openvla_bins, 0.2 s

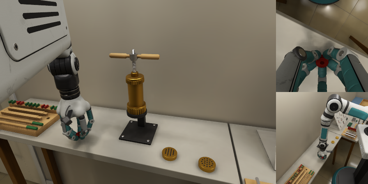R -207 147 637, 4 90 42, -71 -27 65, 19, tips 0 -17 146, 16 -6 146, 10 14 147, -10 15 147, -16 -6 147. Base. Camera 433, -5 -90 -42

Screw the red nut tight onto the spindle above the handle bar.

136 96 120 127 113 120 7 128 128 128 128 128 128 128 128 128 128 128 128 128 128 128 128 128 128
